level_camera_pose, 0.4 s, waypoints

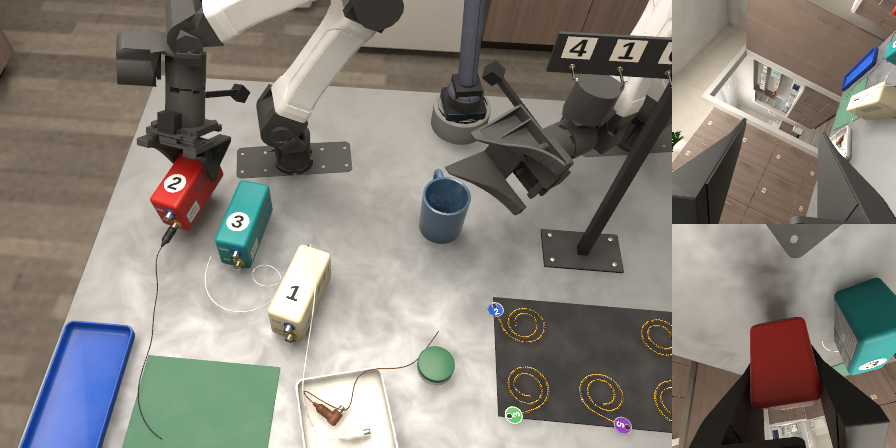R -225 786 644, -12 85 -51, 93 -9 -37, 50. L 164 635 550, -81 -19 -56, -28 96 8, 75. Camera 850, -1 82 57, 100 1 0
R444696411488585449593491463050 L541659387419481444472596508075

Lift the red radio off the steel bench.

R452680399494584446589480459040
